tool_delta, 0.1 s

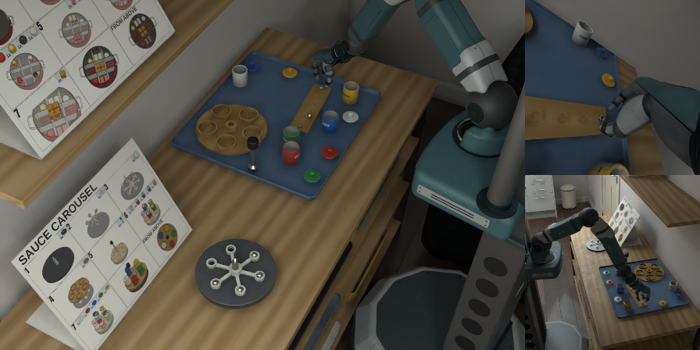R 186 1426 1751, 0 100 0, -56 0 83, 16, tips 15 24 124, 16 68 126, 6 44 74. Base. Camera 1473, 0 73 69, 100 0 0

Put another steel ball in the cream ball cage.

R501500517500500499494t500504500i500494500m500500500 B500500500
